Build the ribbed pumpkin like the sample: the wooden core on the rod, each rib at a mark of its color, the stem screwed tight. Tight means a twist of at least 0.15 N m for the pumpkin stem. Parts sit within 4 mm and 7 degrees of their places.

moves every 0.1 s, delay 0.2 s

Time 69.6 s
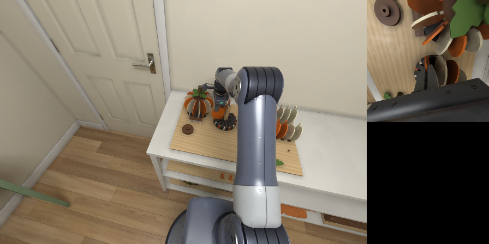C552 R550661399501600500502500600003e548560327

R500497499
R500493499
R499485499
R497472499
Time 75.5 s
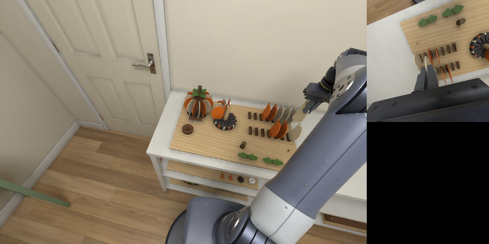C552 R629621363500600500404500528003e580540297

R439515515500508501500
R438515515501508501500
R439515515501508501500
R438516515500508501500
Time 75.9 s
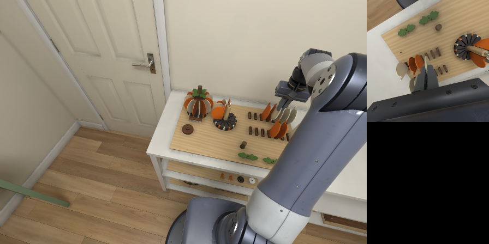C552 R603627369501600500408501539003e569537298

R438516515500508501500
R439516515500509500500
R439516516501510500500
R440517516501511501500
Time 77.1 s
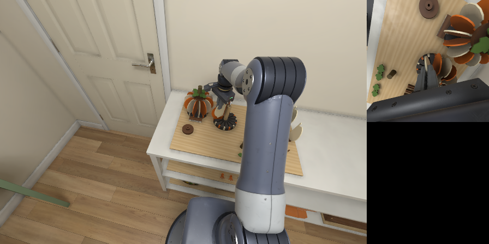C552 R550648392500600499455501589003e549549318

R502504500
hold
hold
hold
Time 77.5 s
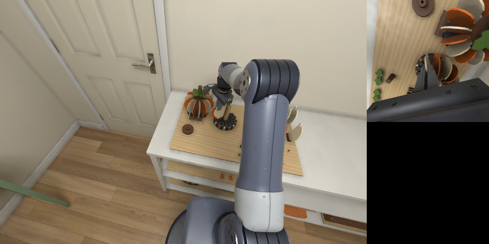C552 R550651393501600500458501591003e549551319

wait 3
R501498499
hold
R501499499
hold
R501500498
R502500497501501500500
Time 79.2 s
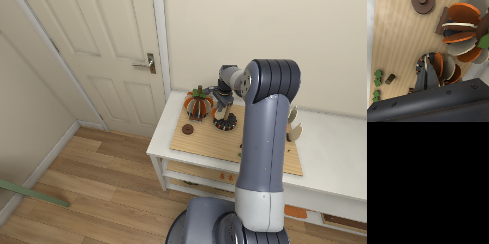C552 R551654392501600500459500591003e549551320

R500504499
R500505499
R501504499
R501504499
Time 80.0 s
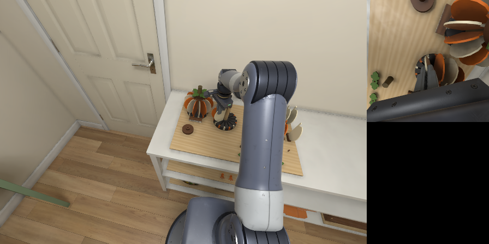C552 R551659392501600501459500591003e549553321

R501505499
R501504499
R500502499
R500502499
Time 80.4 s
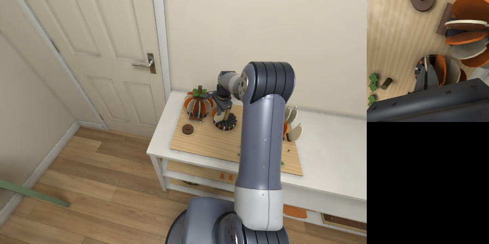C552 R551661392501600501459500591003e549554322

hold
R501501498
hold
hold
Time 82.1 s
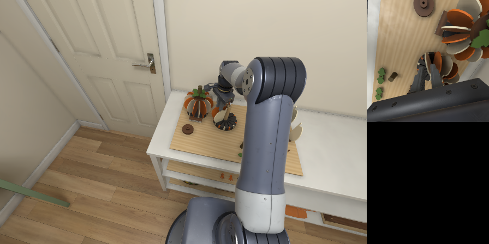C552 R551643391501600501457499590016e549546315

R549497503499483500500
R557507505500480500500
R560511505500479500500
R562511505500479500500
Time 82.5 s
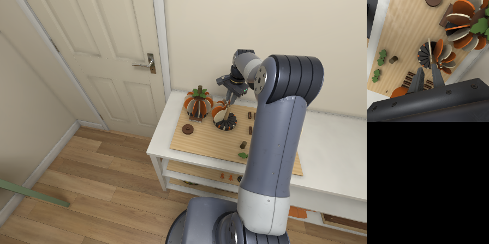C552 R568638393500600501439500579020e558548316

R562511505500479499500
R561511505500478499500
R558510504500479500500
R555510504500481500500
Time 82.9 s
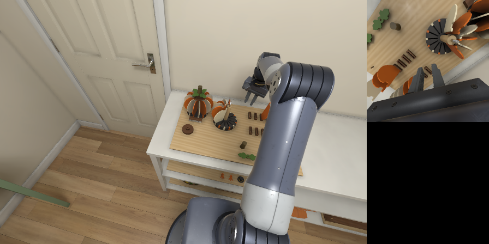C552 R594643395500600500417500557020e571557320

R548509503500483499500
R542509503500485499500
R530511502501489499500
R520514501501493500500
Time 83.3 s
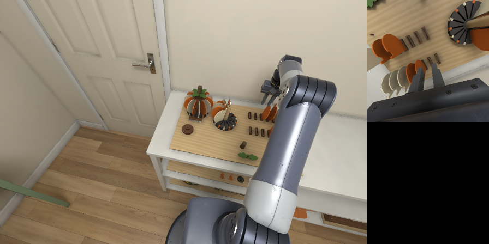C552 R619648398499600500404499529020e583569324

R510512500500496500500
R504509500
hold
R500501499
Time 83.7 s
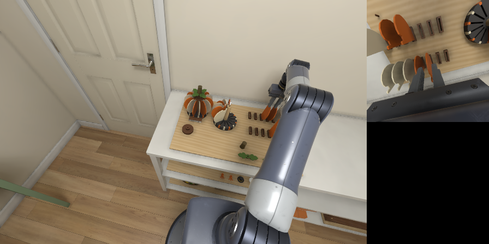C552 R624653398499600500403499522020e586575326

hold
R500499499
R500499499
R499505500
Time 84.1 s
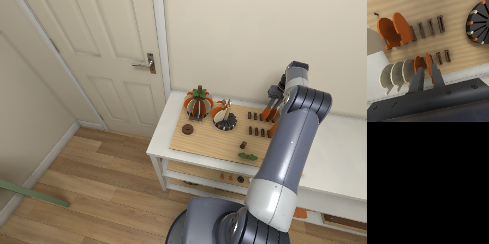C552 R624654398499600500403499522020e586575326

R499512500500500499500
R498519501
R497521501
R497518501
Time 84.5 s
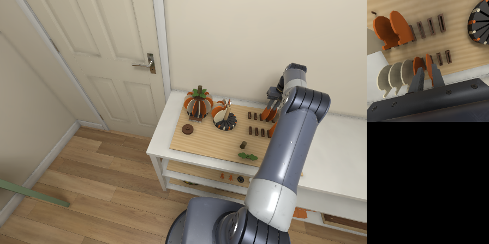C552 R624658399500600500403500522020e586577327

R498510500501500500480
R498504499
R499501499
hold
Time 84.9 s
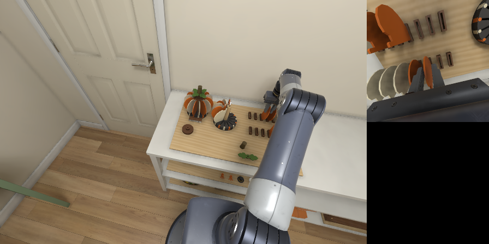C552 R623664399500600500403500522011e586579328

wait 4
R500499499
R500494499
R499486499
R499474500
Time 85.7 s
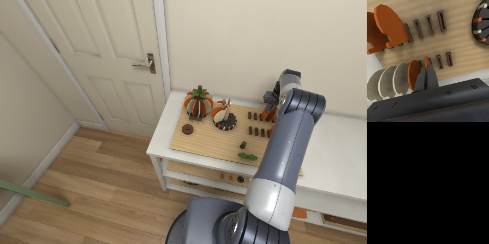C552 R623663399500600500403500522003e586578328

R498465499
R491464496
R481470492
R466480488
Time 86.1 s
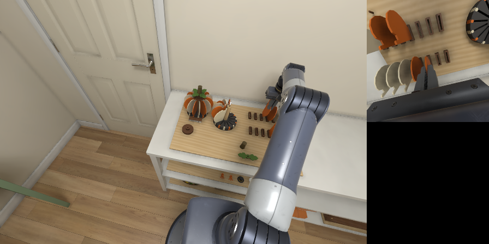C552 R622652399500600501403500523003e584572325

R454488483
R444492480
R442492479
R442493478
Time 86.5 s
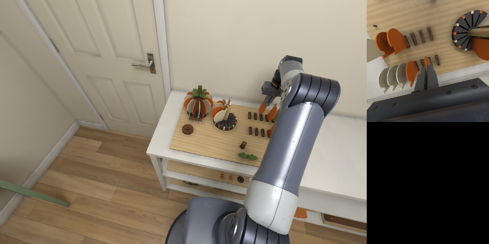C552 R607645393500600501403500523003e574556319

R441493478
R442494480500502501500
R442495482500505501500
R447499489499511501500
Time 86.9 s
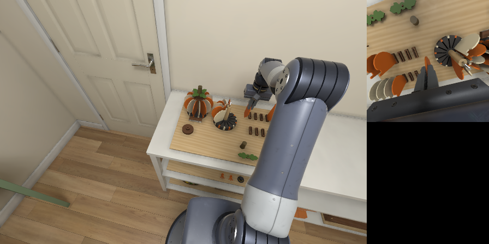C552 R582642385501600501403501523003e561544311

R455504497499518501500
R468508504500522501500
R479510508501523501500
R489512510500519500500
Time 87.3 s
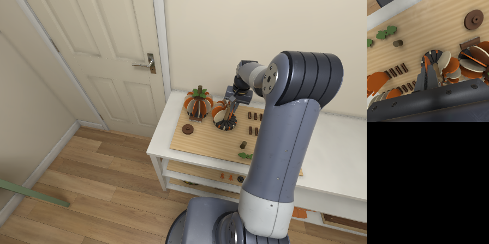C552 R559644382500600500411500546003e553542310

R495514509500514500500
R498512505501507500500
R500509502
R501504500500501500500
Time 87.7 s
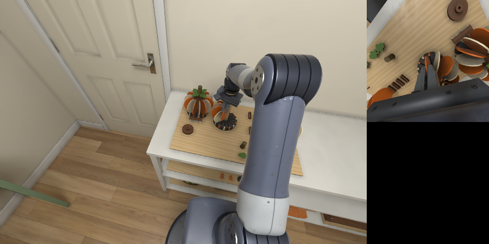C552 R556649385501600500423501563003e551546314

hold
hold
hold
R501501498
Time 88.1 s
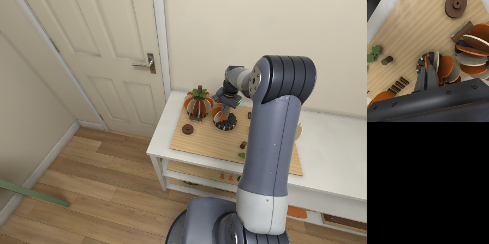C552 R556651386501600500423501564003e551546315

R500503498501500500500
R500505498
R500505498
R501505498
R501504499
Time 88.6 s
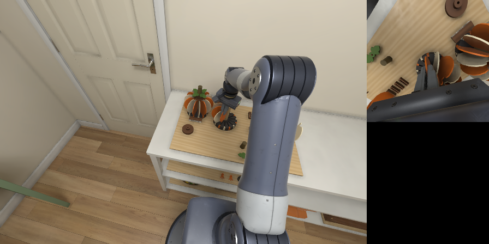C552 R556652385501600501423500564003e551547315

R500504499
R500504499
R500504499
R501504499
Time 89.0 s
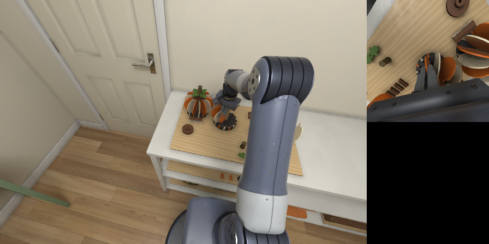C552 R556655385501600501423500564003e551548316

R501505499
R500505499
R500504499
R500504499
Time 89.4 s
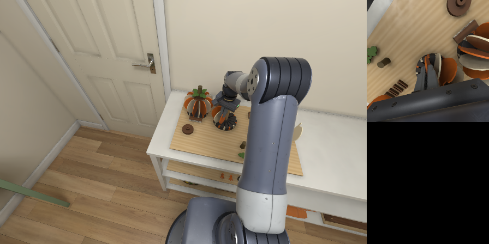C552 R556657385501600501423500564003e551549317

R501504499
R501504499
R501504499
R500504498
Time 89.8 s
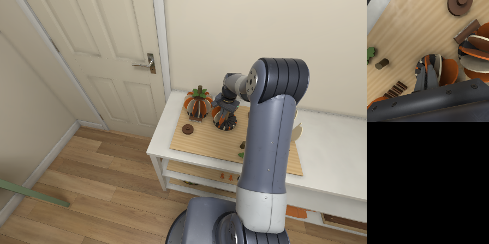C552 R556659386501600501423500564003e552549318

R500504498
R500503499
R501502499
R501502499
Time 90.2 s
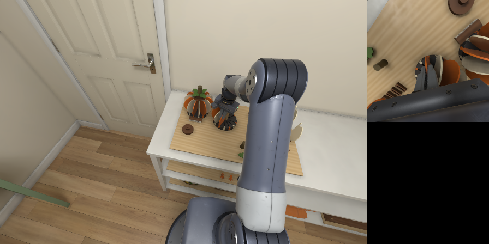C552 R556661385501600501423500564003e552550319

hold
hold
R501499499
hold
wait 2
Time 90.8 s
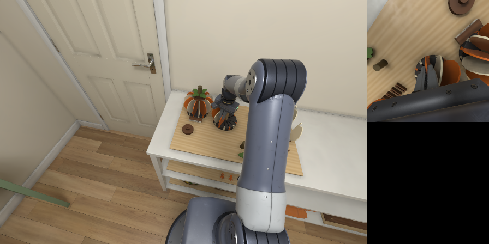C552 R556661385500600501423500564003e552550319

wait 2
R500499498500500500512
R500498498
hold
R500498499
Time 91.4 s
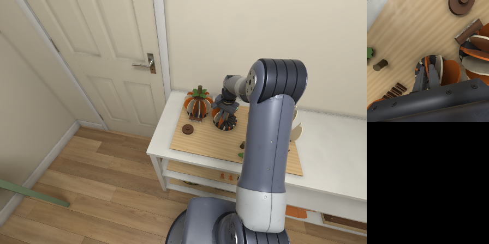C552 R556661385500600501423500564015e552550319

R500493499
R500486498
R500478497
R503474496500500500505
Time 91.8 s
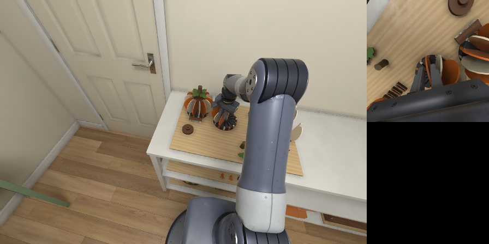C552 R556658385500600501423500564015e551549317

R513479494500498500500
R525489492500496500500
R540495489500495500500
R552497486500493500500
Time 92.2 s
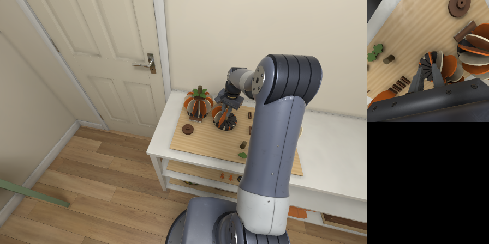C552 R563650383500600501421500561020e554545313

R558499485500492500500
R560499485500492500500
R560499485500492499500
R559499485500491499500
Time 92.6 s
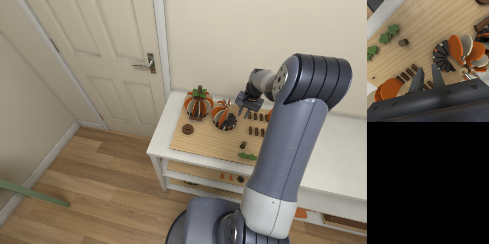C552 R585650377499600501415499553020e565544310

R559499484500491500500
R561499484499492500500
R560498484499492499500
R561499484500491499500
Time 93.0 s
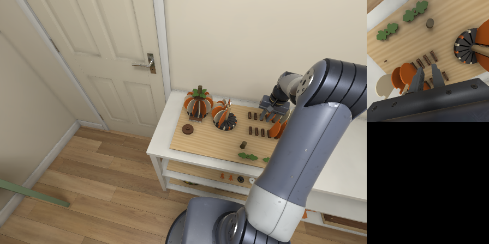C552 R610649371499600501409499542020e577546308

R559499484500492499500
R557499485500492499500
R550499487500493499500
R542500488500494500500
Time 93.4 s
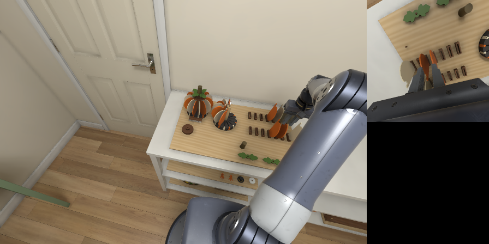C552 R636649365499600500405499530020e589552306

R533505491500495500500
R523510493500497499500
R512511496
R504508498
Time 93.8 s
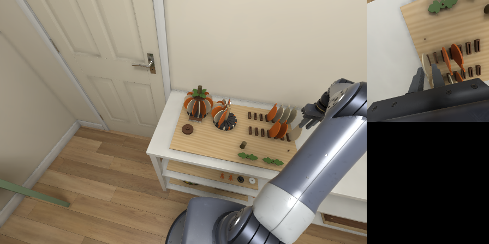C552 R651652361499600500403499523020e598558306

R500504499500500500500
hold
hold
hold
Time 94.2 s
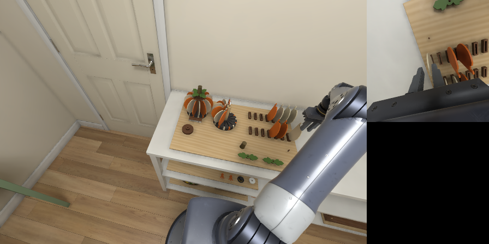C552 R652654361499600500403499522020e599560306

hold
R498499500
hold
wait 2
R499506500
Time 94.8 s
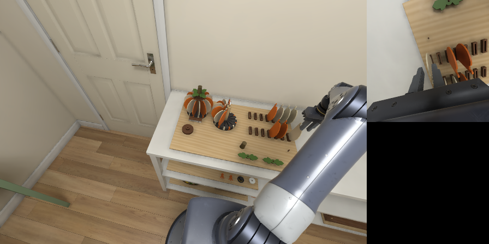C552 R651654361500600500403499523020e599560306

R499513501
R497519502
R496522502
R496517502
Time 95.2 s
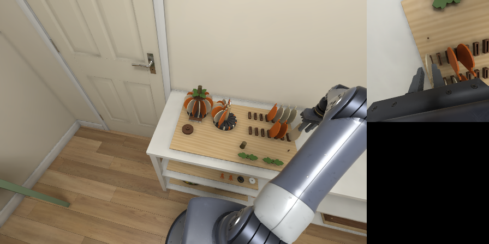C552 R651659362499600500403499523020e599562308

R497510501500499499480
R498504500
R499501499
R500500499
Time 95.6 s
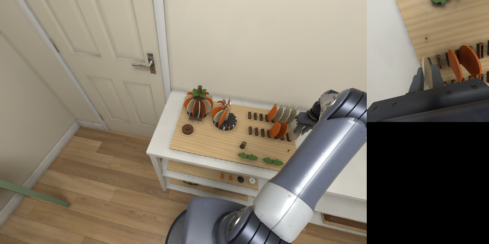C552 R650664363500600500402500522010e600564309

hold
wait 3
R499499499
R499493499
R499485499
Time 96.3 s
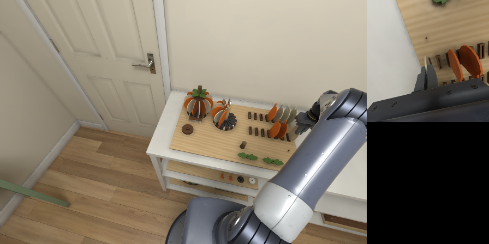C552 R650665363500600500402500522003e600564309

R499476500
R500469499
R500462498
R499458496
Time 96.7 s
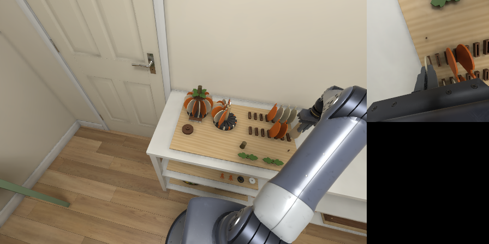C552 R650655363500600500402500522003e598560307

R498451495
R498448495
R495454498500497500500
R489464502500493500500
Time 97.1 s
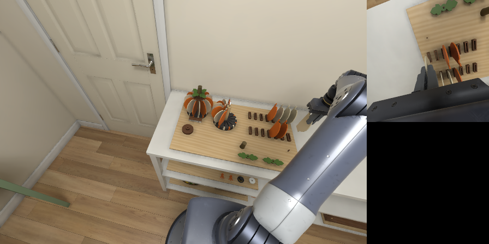C552 R650636361500600500402500522003e594552303

R480480509500486500500
R471493515500478500500
R461501522500470500500
R453504527500465500500
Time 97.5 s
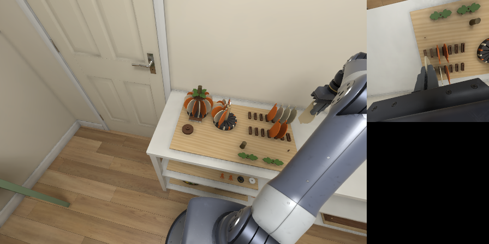C552 R642626365500600500400500502003e589548302

R448507529500461500500
R446507531500459500500
R447506530500459500500
R446507531500458500500
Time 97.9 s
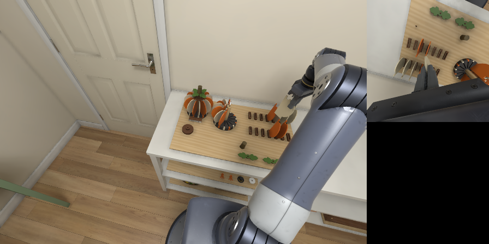C552 R621629377500600500415500448003e579547307

R447507530500459500500
R446507531500458500500
R451508530500458500500
R458510529500458500500
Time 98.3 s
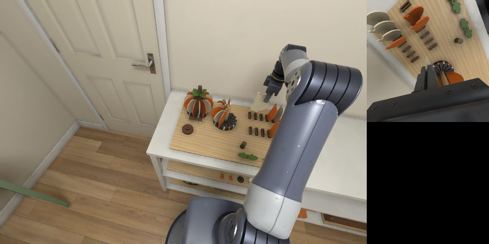C552 R595632393500600500469500405003e570550315

R470514526501459501500
R480518523501459501500
R486519521501460500500
R487518520500462499500
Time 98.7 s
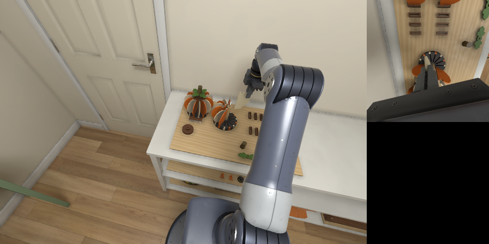C552 R584638403499600500523500403003e565558324

R488515518500467500500
R490513515501472500500
R492513510501479500500
R494514505500485500500
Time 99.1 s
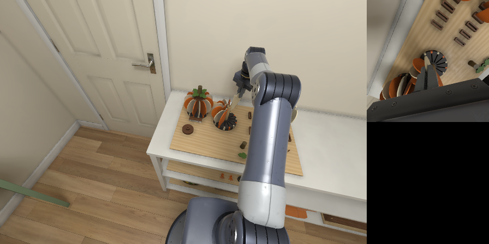C552 R578645411500600499567500426003e563568330

R496512502500492500500
R498508500501497500500
R500504498
hold
